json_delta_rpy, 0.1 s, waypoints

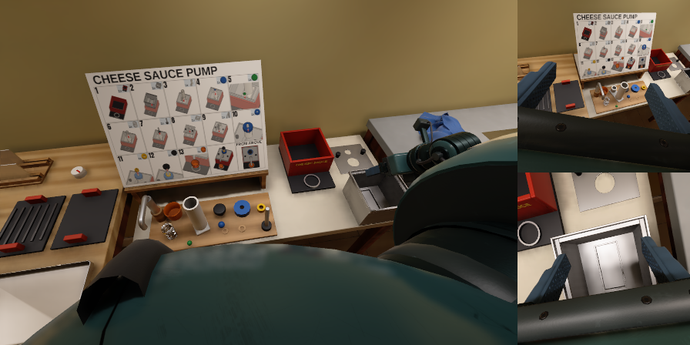R 305 -525 143, 46 -13 -88, -28 -96 -1, 88. L 291 295 532, 72 -56 -40, -63 -78 -6, 110. Base. Head -25 52. Camera 97 -32 642, 56 -26 -79, -42 -91 0

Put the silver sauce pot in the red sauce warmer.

{"right": {"position": {"x": -20.9, "y": 12.0, "z": 0.0}, "rotation": {"roll": -0.3, "pitch": 0.2, "yaw": 0.0}}, "left": {"position": {"x": -0.1, "y": 0.0, "z": -0.5}}, "base": {"forward": -0.6, "left": 0.2, "turn_left": 0.0}, "head": {"pan": 0.2, "tilt": -0.1}}
